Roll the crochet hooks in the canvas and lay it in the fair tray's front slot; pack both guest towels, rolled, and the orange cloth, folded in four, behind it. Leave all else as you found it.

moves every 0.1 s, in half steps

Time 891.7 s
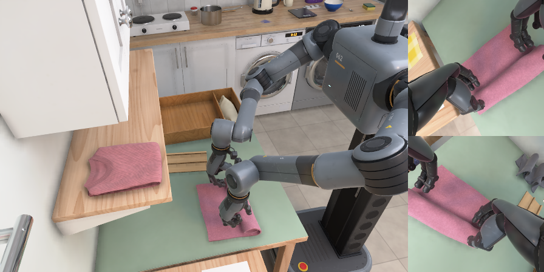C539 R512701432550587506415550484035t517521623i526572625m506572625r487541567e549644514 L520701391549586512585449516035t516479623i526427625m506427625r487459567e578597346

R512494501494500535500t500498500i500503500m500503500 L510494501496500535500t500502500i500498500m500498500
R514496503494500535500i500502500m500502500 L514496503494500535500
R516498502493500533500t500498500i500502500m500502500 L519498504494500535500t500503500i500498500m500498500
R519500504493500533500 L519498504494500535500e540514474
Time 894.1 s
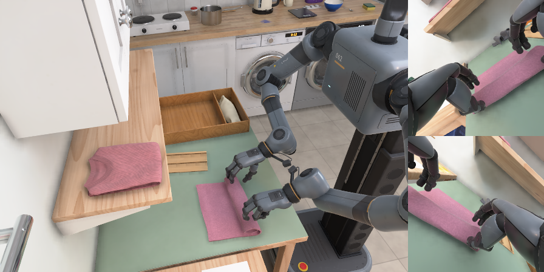C539 R523704433465593489409463479037t517520623i526575625m506575625r487540566e562654533 L532704394464593496591536519039t517480623i526425625m506424625r487459566e602615334

R506520501495496527500t500502500e508506501 L508518501495498525500t500499500i500501500m500501500
R504520500496498519500t500506499i500497499m500497499r500500499 L504520502496498519500t500495499i500503499m500503499r500500499
R500520500497498508500t500501500i500499500m500499500r500500501 L500520500t500499500i500501500m500501500r500501500
R498520500t500505500i500497500m500497500r500500499 L498520500500500502500t500496500i500502500m500502500r500500499
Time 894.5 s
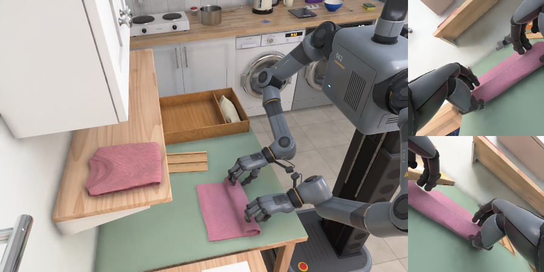C539 R523708433455588485415452479032t517524623i526572624m506572624r487540566e564655533 L533708394454588493586547519034t517477623i526427624m506426624r487460566e602623336

R496518500t500499500i500500501m500500501r500500501 L496516500t500501501i500500501r500500501
R496514500t500504500i500498500m500497500r500500498 L496512500t500499500
R498510500t500506499i500497499m500496499r500500497 L498510498t500502500i500501500m500501500
R498506500t500504499m500497499 L498508498
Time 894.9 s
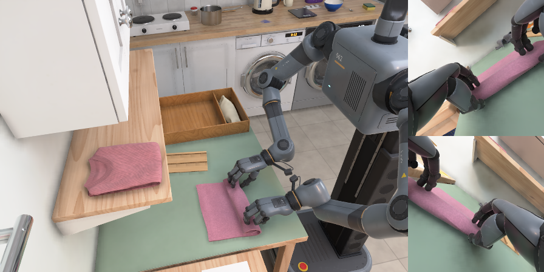C539 R522711433455588485415452479024t517529623i526569624m506569624r487540564e565656532 L532711394454588493586547519033t517477624i526428625m506428624r487460567e601625336

Rt500501500i500498500r500500497
hold
Rt500498501i500500501r500501499
hold
R500500500500500504500m500500501r500500501 L500500500498500504500t500498500i500501500
